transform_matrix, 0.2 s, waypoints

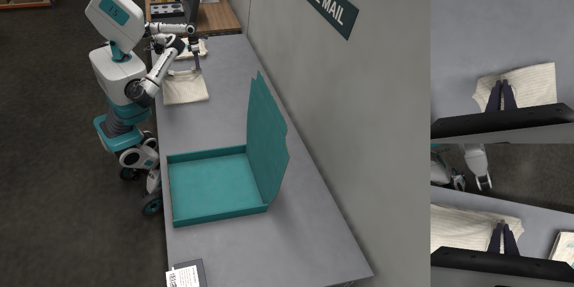R 359 170 92, 5 12 -99, 37 92 13, 8. L 577 81 91, 0 -23 -97, -41 -89 21, 8. Base. Camera -299 -1330 1181, 39 54 -75, 81 -58 1
right matrix: -0.928 0.369 0.048 0.359 0.372 0.921 0.116 0.170 -0.001 0.126 -0.992 0.092; gripper: 0.008
left matrix: 0.910 -0.414 -0.003 0.577 -0.404 -0.886 -0.227 0.081 0.091 0.208 -0.974 0.091; gripper: 0.008
base: 0.000 0.000 0.000

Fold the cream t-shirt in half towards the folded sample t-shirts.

right matrix: -0.928 0.368 0.056 0.365 0.372 0.917 0.142 0.183 0.001 0.153 -0.988 0.067; gripper: 0.007
left matrix: 0.910 -0.414 -0.002 0.583 -0.403 -0.887 -0.227 0.095 0.092 0.207 -0.974 0.066; gripper: 0.007
